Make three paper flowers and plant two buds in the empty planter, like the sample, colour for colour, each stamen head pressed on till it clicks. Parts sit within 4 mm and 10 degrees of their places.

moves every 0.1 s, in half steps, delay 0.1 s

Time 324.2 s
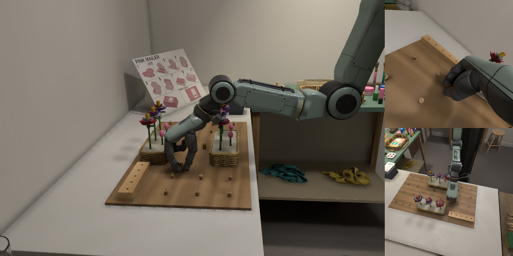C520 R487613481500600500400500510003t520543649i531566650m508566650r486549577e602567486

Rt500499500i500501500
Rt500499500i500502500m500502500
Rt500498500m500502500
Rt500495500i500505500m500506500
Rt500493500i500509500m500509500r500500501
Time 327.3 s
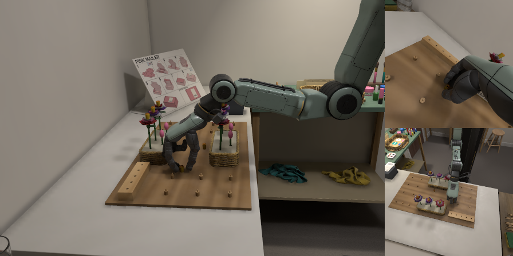C520 R487612480500600500400500510013t519540649i530572651m508573650r486548579e603567485

Ri500497499m500497499
Rt500505499i500496499m500497499r500500499
Rt501507497i500496498m500496498r500500496
Rt501507498
Ri499496499r500500496
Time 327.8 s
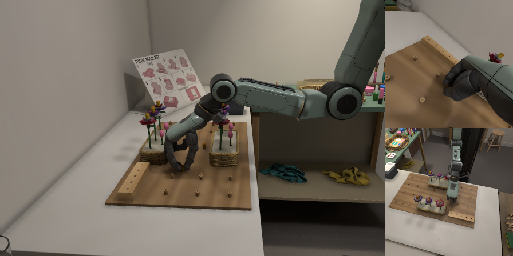C520 R487612480500600500400500510004t520545648i531567649m508569650r486548576e603567486

Rt500504499m500496499r500500497
Rr500500497
Rm500497499r500501497
Rr500501497
R500496500
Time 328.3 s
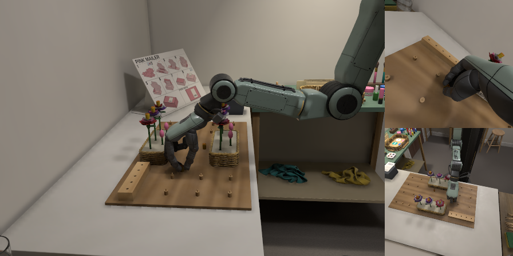C520 R487612480500600500400500510003t520545648i530567650m508568650r486549572e603567486

R500490500i500498499r500501498
R500480500
R500472500
R504454502
R509432506
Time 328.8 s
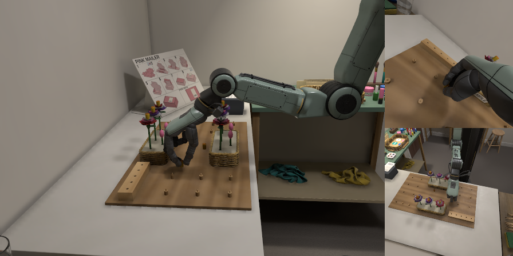C520 R488605480500600500400500510003t520545648i531567649m508568650r486550570e602567486

R517414510
R528408515
R539408521
R548414527
R558424530
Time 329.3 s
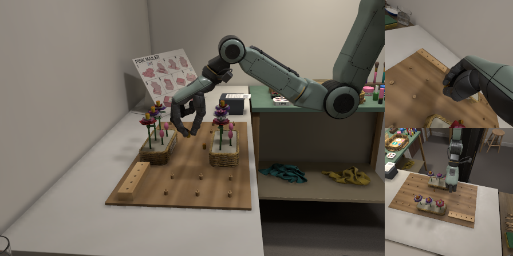C520 R496581485499600500400499510003t520545648i531567649m508568650r486550570e602567487

R569434535
R574444539
R575458540
R564478536
R546500524
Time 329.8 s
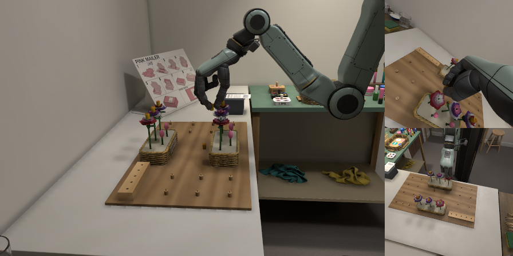C520 R515567495499600500400499510003t520545648i531567649m508568650r486550570e608569490

R526508513
R511506505502500499500
hold
R500500500
hold
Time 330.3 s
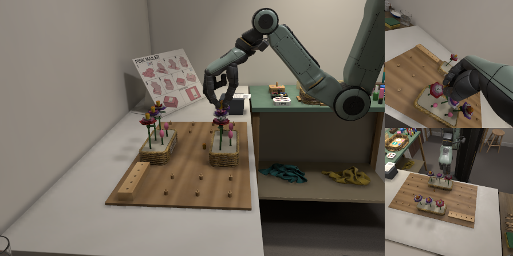C520 R519568497499600500400499510003t520545648i531567649m508568650r486550570e612570490

hold
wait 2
R500510490
R499520481
R500524483
R501522492
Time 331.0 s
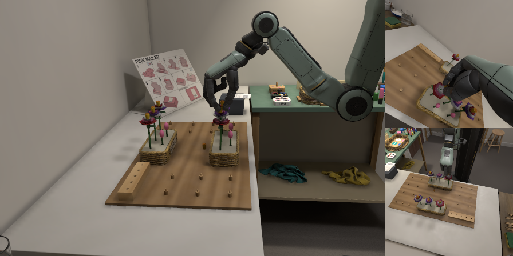C520 R518572494500600500400500510003t520545648i531567649m508568650r486550570e614570489

R500518497
R500514500
R500508500
hold
R496500501
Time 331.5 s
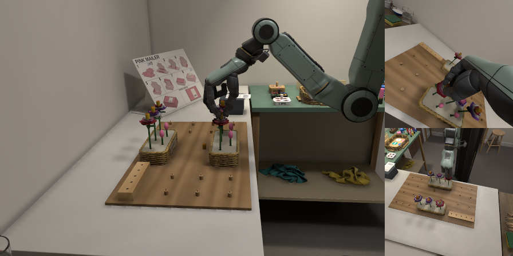C520 R518575493500600500400500510003t520545648i531567649m508568650r486550570e616571489

R491500501
hold
hold
hold
hold
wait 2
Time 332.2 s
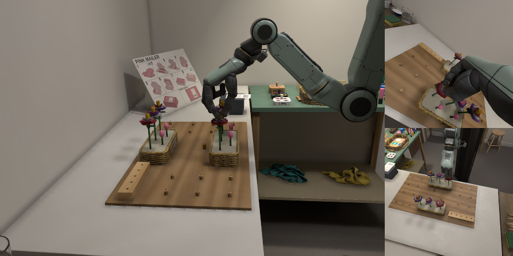C520 R517575494500600500400499510003t520545648i531567649m508568649r486550570e616571489

hold
Rt500502499m500498499
Rt500499500i500499500m500499500
Ri500501500m500501500
hold
Rt500499500i500502500m500502500
Ri500502500m500502500
Rt500498500i500503500m500503500
Rm500502500
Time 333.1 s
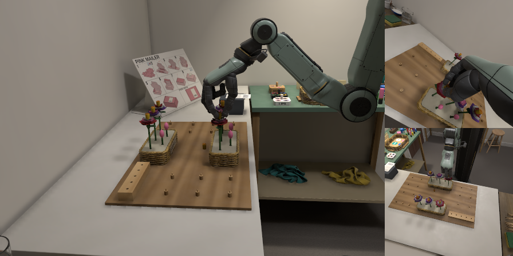C520 R517575494500600500400500510008t520543648i531569650m508570650r486550570e616571489

Rr500500502
Rt500499500r500499505
R501492502t500499500i500501500r500499507
R501478504r500499506
R501476504499500498500r500499505
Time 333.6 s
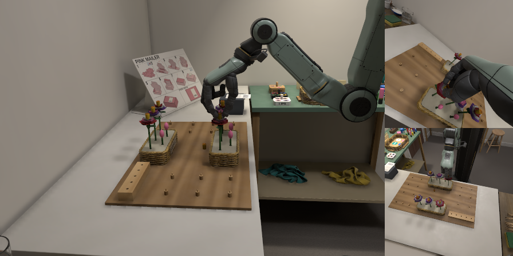C520 R518574494499600500400499510011t520541648i531571650m508572650r486549575e614570489

Rt500499500
hold
Rr500500501
hold
Rt500502500i499497500m500497500
Rt500504500i499496500m500495500
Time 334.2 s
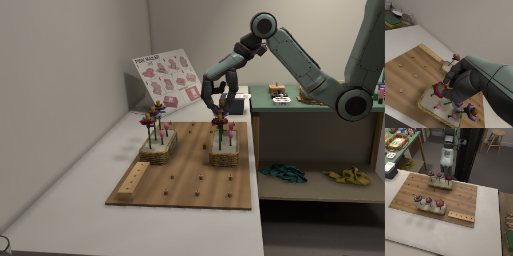C520 R518571494500600500400500510012t520540648i531572650m508572650r486548579e613570489

hold
Rt500504500i500496500m500495500
Rt500503500i500496500m500495500
Rt500503500i500496500m500495500
Rt500503500i500495500
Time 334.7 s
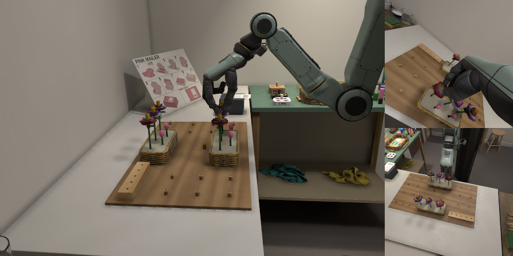C520 R518571494500600500400500510000t520545648i531566650m508564650r486548580e613570489

Rt500503500
R500502500t500504500
R500508500t500501500m500499500
R500514500t500505498i499497499m500497499r500501498
R500514500t501509497i499495498m499495498r500500496
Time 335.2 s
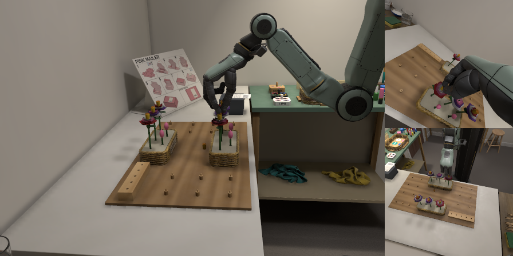C520 R518573494500600500400500510000t520548649i531562650m508562650r486548579e614570489

R500512500i499495498
R500516500t501509497r500500496
R500516500m500496498r500500497
Rt501504498i499498499m500498499r500500497
R501510502t501505498m500497499r500501497
